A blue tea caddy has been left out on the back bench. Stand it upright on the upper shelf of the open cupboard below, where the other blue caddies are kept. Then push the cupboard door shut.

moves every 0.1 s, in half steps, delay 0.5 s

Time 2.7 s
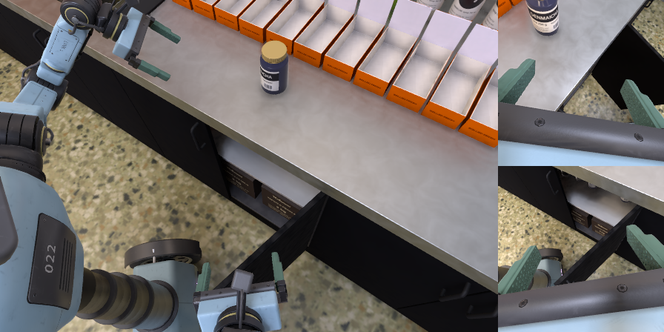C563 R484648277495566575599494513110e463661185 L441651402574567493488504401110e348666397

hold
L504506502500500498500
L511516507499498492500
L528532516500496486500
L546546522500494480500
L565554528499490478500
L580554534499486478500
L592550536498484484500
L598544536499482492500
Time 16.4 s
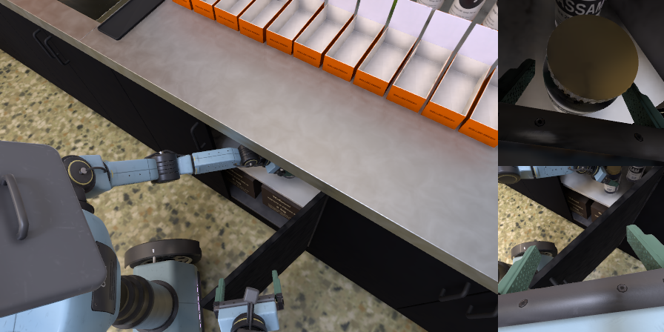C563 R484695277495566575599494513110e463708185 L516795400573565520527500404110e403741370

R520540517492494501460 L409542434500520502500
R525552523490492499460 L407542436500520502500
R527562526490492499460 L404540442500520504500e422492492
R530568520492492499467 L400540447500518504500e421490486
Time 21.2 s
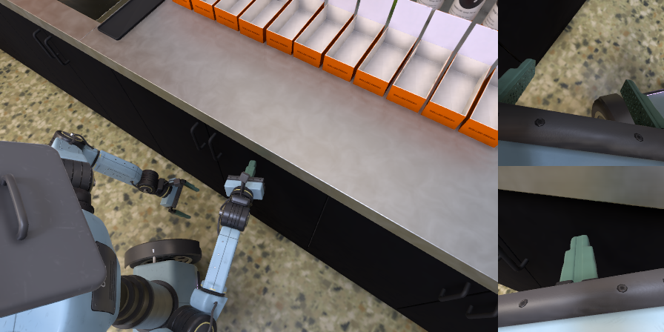C563 R486736373522529593597486481000e448723252 L419819368564576485477500403110e334721383

R495500491
R491498479500500500540
R481494459500500500540
R475494444500500500540
R469492438500500500540
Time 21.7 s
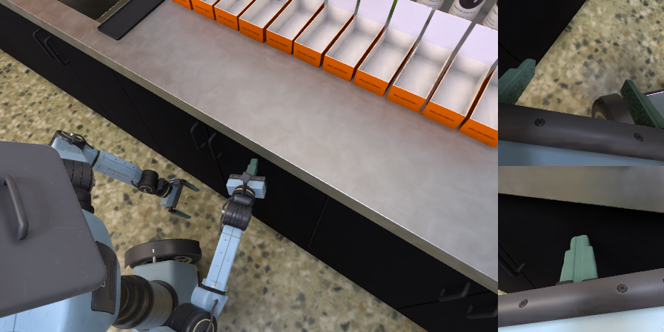C563 R487736374522527594597486481000e448722252 L419819368564576485477500403110e334721383

R471492442500500500540
R477494457500500500540
R487496472500500500540
R494500487500500500535
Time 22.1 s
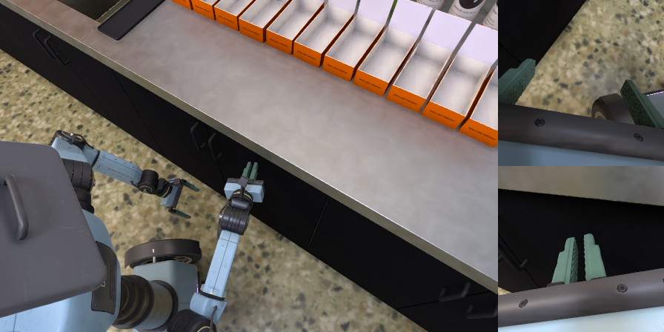C563 R484735367522528594597486481025e446729244 L419819368564576485477500403110e334721383

hold
hold
hold
hold
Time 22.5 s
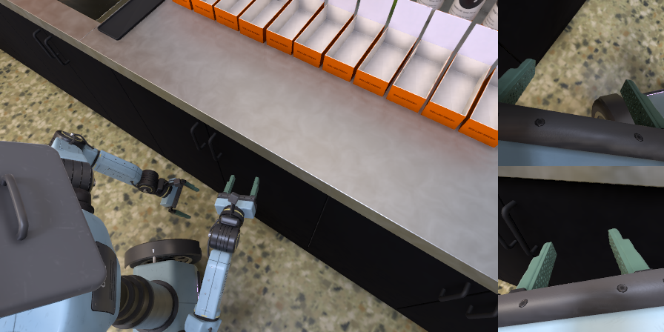C563 R478733356522527594597486481083e443736235 L419819368564576485477500403110e334721383

hold
hold
hold
hold
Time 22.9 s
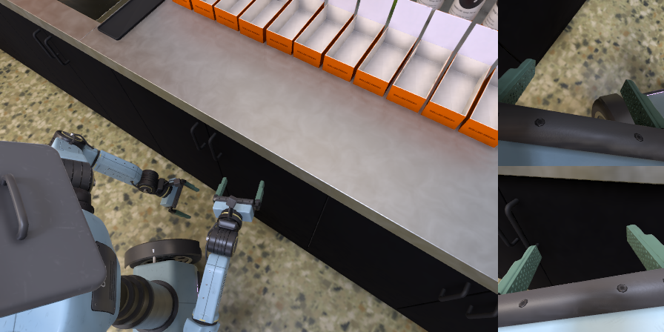C563 R478734355522527594597485481110e443736234 L419819368564576485477500403110e334721383

hold
hold
hold
hold
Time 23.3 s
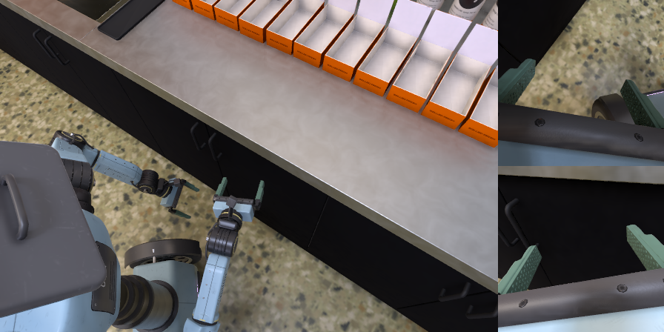C563 R478734355522527594597485481110e443736234 L419819368564576485477500403110e334721383

hold
hold
hold
hold
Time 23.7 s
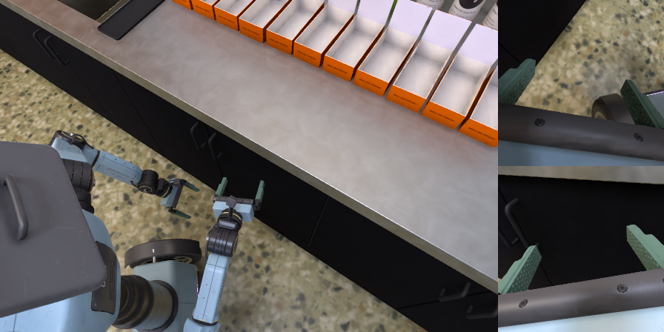C563 R478734355522527594597485481110e443736234 L419819368564576485477500403110e334721383

done
